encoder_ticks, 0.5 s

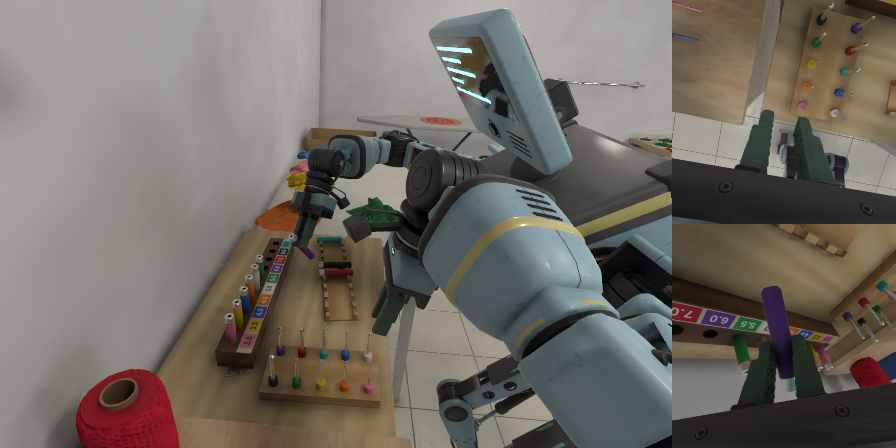R joints 126 44 -89 102 -79 57 10, 567 -100 132, 22 56 -80, -75 62 23, 16. L joints 151 61 -87 132 -74 97 -108, 395 252 225, 26 1 -97, 1 -100 -1, 21. Torso joints 345. Base. Camera 441 647 567, 5 -89 -45, -100 -8 4
3478,2548,1038,3209,1151,2695,2162,16,3767,2746,1059,3551,1204,3157,822,21,345,0,0,2048

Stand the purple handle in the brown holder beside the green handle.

3172,2536,1332,3017,1353,2606,1494,0,3768,2746,1059,3550,1204,3157,822,21,345,0,0,2048
